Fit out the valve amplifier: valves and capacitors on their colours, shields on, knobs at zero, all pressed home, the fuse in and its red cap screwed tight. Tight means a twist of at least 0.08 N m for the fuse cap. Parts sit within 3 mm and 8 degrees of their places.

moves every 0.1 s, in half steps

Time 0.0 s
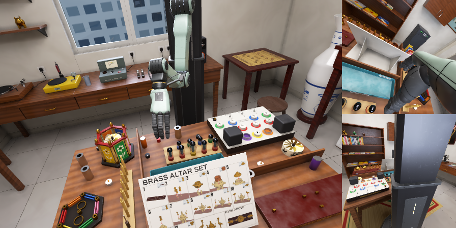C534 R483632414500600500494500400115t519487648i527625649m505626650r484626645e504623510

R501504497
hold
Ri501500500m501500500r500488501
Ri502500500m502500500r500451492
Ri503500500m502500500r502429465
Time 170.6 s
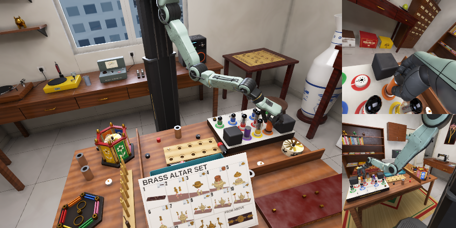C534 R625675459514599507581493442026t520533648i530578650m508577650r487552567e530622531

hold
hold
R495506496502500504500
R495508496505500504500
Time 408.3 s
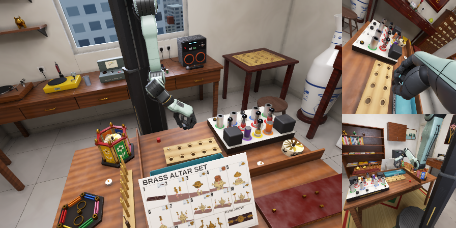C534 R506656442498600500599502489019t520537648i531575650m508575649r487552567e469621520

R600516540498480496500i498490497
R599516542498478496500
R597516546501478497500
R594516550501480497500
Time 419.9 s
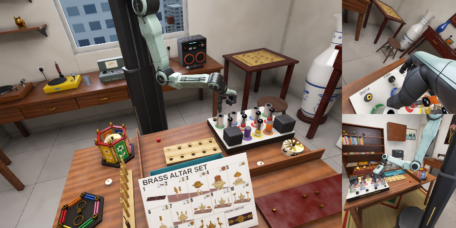C534 R569669496503600499578498562056t519504649i519606650m508552590r487549580e480621524

R411500448t500510495i500489489
R408506447496500497500t501511487i502490484
R410510446495502496500t502511483i503491485
R410514446496502497500t502508485i502491491
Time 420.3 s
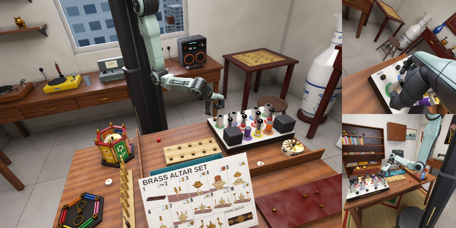C534 R548669485508600497579496561034t521519637i521591634m508552590r487549580e471622529

R411518448496502497500t501508491i501491496
R411528448496502497500t501509496i501490499
R411534448497500499500t500510499i501490500
R414538448497500499500i500495500
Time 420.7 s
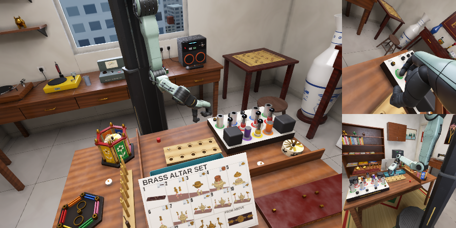C534 R528674473512599495580494560018t522529629i523579631m508552590r487549580e468622531

R415538450496502497500t500505500i501495500
R414538448496502497500t500506500i500496500
R414538448496502497500t501500500i500498500
R414540448496502497500t501501498i501494497m500500498r500500498
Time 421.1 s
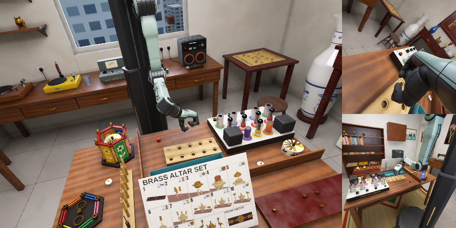C534 R509681462516598492580492559009t522536629i524575631m508552590r487549580e468622527

R414540448497502499500t500499500i500499500m500500499r500499500
R413538447497500499500t499503500
R414538448496500497500t500504501m500500501r500500501
R416536449496502497500t500502499i500498499
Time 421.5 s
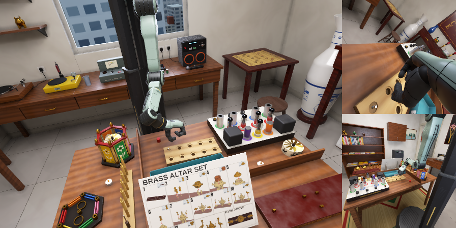C534 R490689451519598490580490559007t522537629i524573631m508552589r487548580e465621517

R430532458497502499500t501506497i501493497m500500498r500501498
R452524469t500501500i500500501m500500501r500501500
R472522481t500502500i500499500m500501500r500500499
R491526491500500500500t499499502i499504502m500500502r500500501
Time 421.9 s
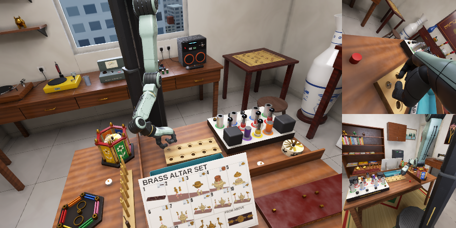C534 R478694444521597489581489558003t523540628i524571630m508552589r487549579e462619508

R499526498500500500500i500502500
R501516497t500499501
Ri500501500
hold
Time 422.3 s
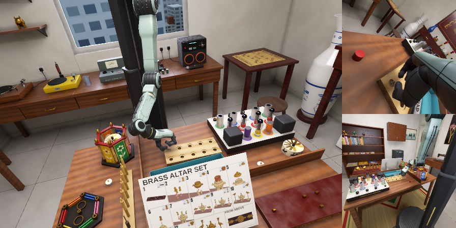C534 R478697444521597489581489558004t522540629i524573630m508552590r487549579e461618507

hold
R502512499
R504520498
R504526498
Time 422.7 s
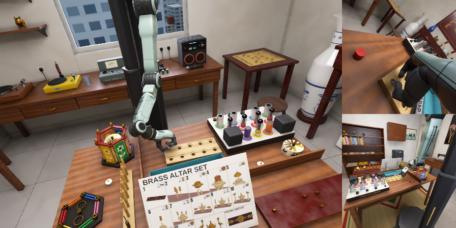C534 R478700444521597489581489558004t522539629i524573631m508552590r487549579e461618506

R501530497
R501526497
R501518497
R501510497
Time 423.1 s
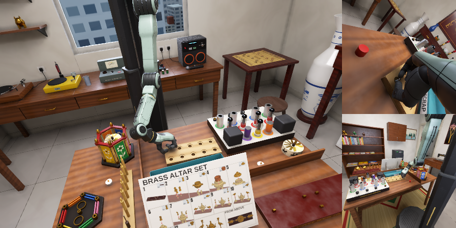C534 R478704444521597489581489558004t522540628i524573631m508552590r487549579e461617504

R502508499
hold
Rt500499501
Rt500501501i500498500
Rt500504501i500495500
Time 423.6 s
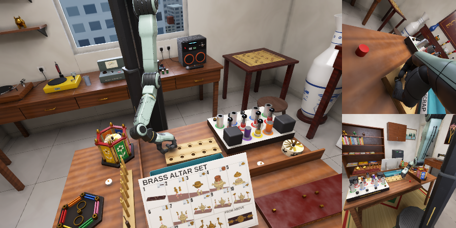C534 R478704444520597489581490558003t522540628i524572631m508552590r487549579e461618504

hold
Ri500495500
Rt500503501i500495500
Ri500495500
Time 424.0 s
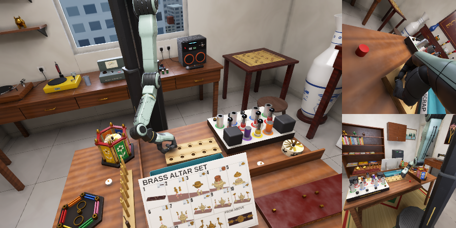C534 R478704444520597489581490558000t522545628i524567631m508552590r487549579e461618504

Rt500498500i500499499
Rt501500499i501498498m500500498r500500499
Rt501503498i501496497m500499496r500500496
Rt502504498i501495497
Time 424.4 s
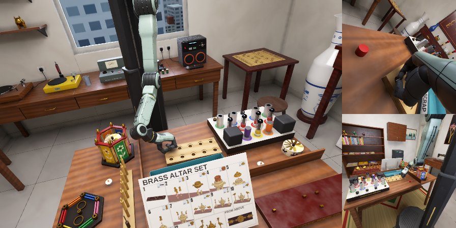C534 R478704444520597489581490558000t522545627i525566630m508552587r487549577e461618504

R501502497t502505499m500500496r500500496
R502490499i501495498m500500496r500500497
R502472499t501503499i501496499m500500496r500500497
R502446499t500501500i500498500m500500496r500500497
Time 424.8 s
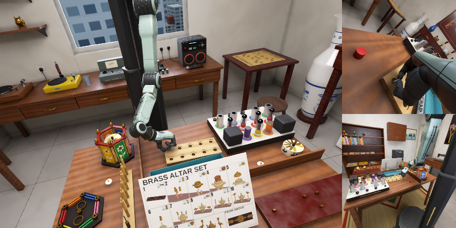C534 R478699444521597489581490558000t522545628i525566630m508551583r487549573e461618506

R508426502m500500496r500501497
R526432515501496502500t500502499m500501497
R546450528501490502500t501503498i501497498m500501498r500501498
R567472541500486500500t501504498m500501498r500501498
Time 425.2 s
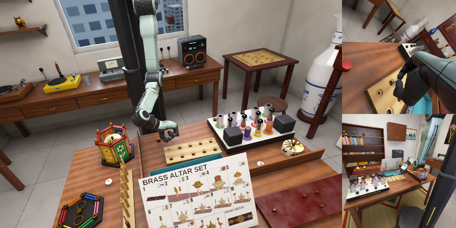C534 R485685449520597489578491562000t522545628i525566631m508553579r487550570e464620514

R582488552502484499500i501496497m500501498r500501498
R586496556502482499500t501505498m500501498r500501498
R586496556502482499500i500496498m500501498
R586496556502482499500i500495498
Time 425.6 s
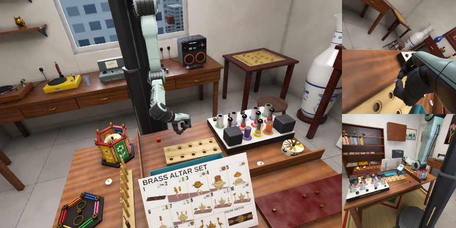C534 R504683462520598493569491572000t522545627i525565630m508554576r487551568e468622523

R588496555501482497500
R588494555501482497500
R587494558501482497500
R587496558503482496500
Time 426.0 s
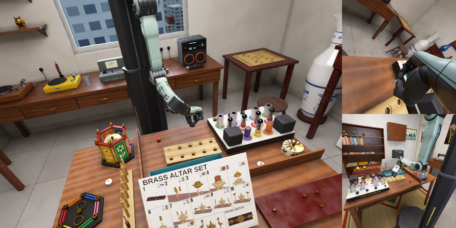C534 R523681475521598495559491580000t522545628i525565630m508554576r487551568e469622528

R587496558503482496500
R588496555501482497500
R588496555501482497500
R586494556503482496500
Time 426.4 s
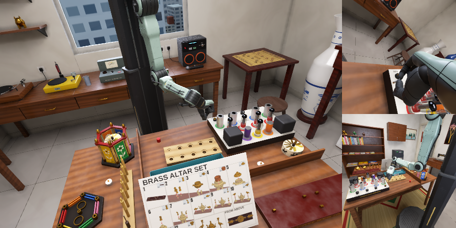C534 R542679488522598498547491588000t522545628i525565630m508554576r487551568e471622528

R583498554503484496500
R571514544501486497500
R554528533501490497500
R532534517
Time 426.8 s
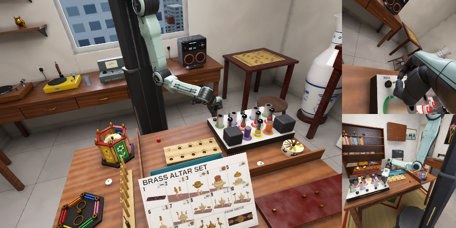C534 R556682497522597501539491592000t522545628i525565630m508554576r487551568e476621525

R513532507501498497500
R503522501
Rt501504499i501496498
Rt501502500i501498499
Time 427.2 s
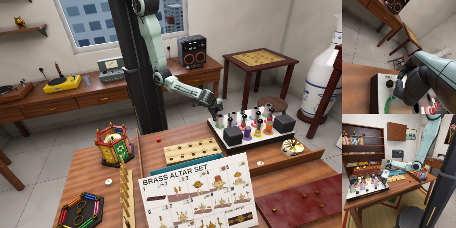C534 R556685498523597501538490592000t522545628i525565630m508554576r487551568e477621525

Ri500498499m500500502r500500501
Rm500499503r500499502
Ri500498499m500499504r500499503
R502504499
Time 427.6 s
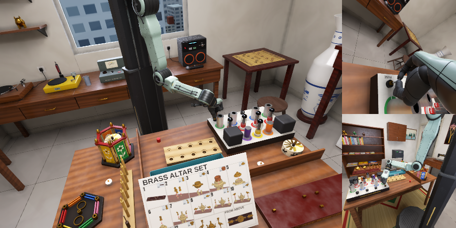C534 R556685498523597501538490592000t522544628i525566631m508553579r487550570e477621525

R502506499
R502508499
R502510499
R502512499
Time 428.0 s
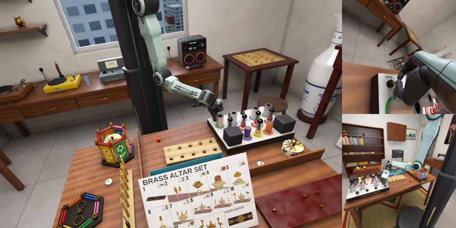C534 R557686498523597501538490592000t522545628i525566631m508553580r487550571e477621525

hold
hold
hold
R501510497
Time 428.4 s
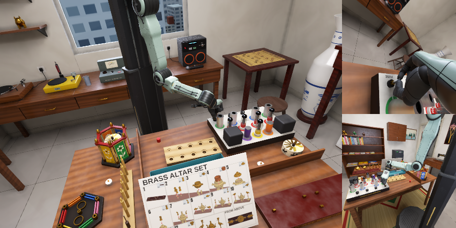C534 R557687498523597501538490592000t522545628i525566631m508553580r487550571e477621525

R501516497
R503516496
R504514498
R502514499
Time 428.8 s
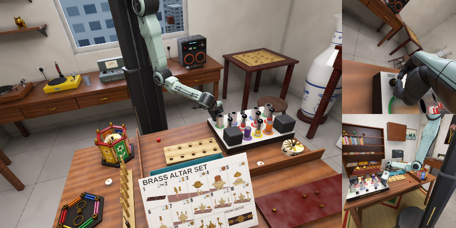C534 R557690498523597501538490592000t522545628i525566631m508553580r487550571e477621524

R502510499
hold
R501504497
hold
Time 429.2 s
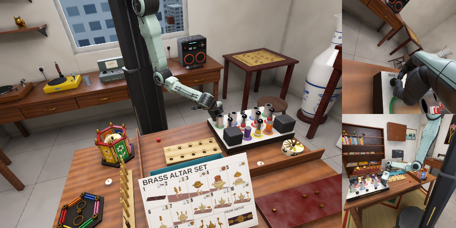C534 R557690498523597501538490592000t522545628i525566631m508553580r487550571e477621524

hold
R502504499t500502499i500498499r500500501
R502506499t500501500i500499500r500500501
Rt500499500i500501500r500500499
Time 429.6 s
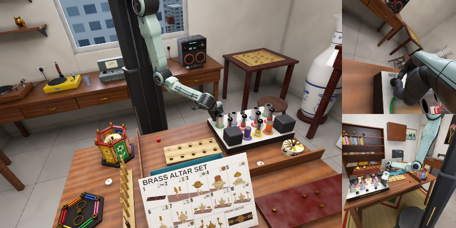C534 R557691498523597501538490592000t522544628i525566631m508553580r487550572e477621524

R501502497r500500499
Rt500499500i500501500
R502498499t500499500i500501500
R502486499t500496500i499503500
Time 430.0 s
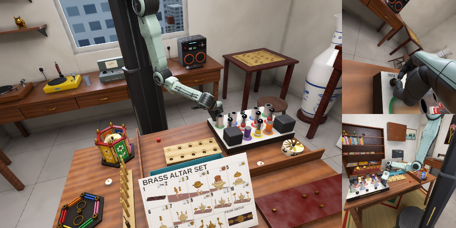C534 R557690498523597501538490592000t522543628i525568631m508553580r487550571e477621524

R501474497t500495500i499506499m500500502r500499503
R493458495503504501500m500498504r500499506
R480450492504508503500t500499500m500498505r500499506
R455468488505516504500i500501500m500498505r500499505
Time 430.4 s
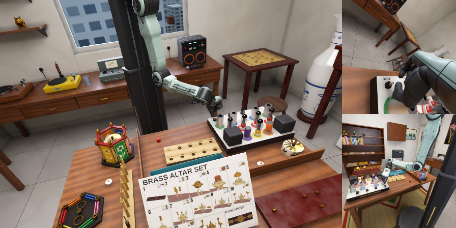C534 R553680497523597501542489590005t522539628i524573630m508551584r487549576e475622526

R431494480506524506500m500500503r500499504
R415512477506530506500m500500503
R410520475506534508500m500501502
R410522475506534508500m500501502
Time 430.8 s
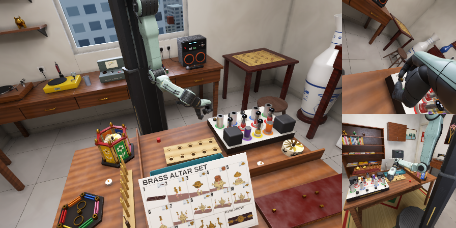C534 R534681492519598501563487577004t522539628i524573630m508551588r487548580e467622535

R410522475505534509500
R410522475505534509500m500501502
R409522474505534509500m500501501
R407524474503534510500
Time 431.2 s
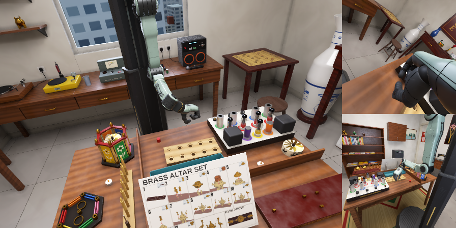C534 R513685486514599501581488557005t522539628i524573630m508552589r487548580e464622544

R408524476503536510500
R410522475503534510500
R410522475503534510500
R409522474503534510500
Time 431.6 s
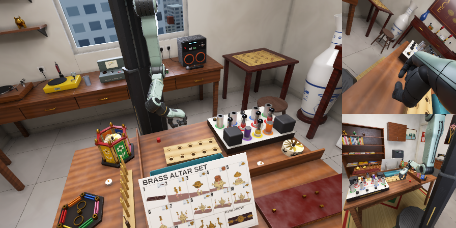C534 R492689481510600501594491533005t522539628i524573630m508552589r487548580e468621548

R407522474501534511500
R409522474501534511500
R409522474501534511500
R412522474501534511500
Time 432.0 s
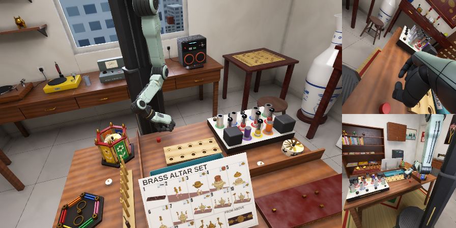C534 R472693476504600500600496507005t522539628i524573630m508552589r487548580e471621546

R418520478500532509500
R439516483500522509500
R462512488501514506500
R483506493
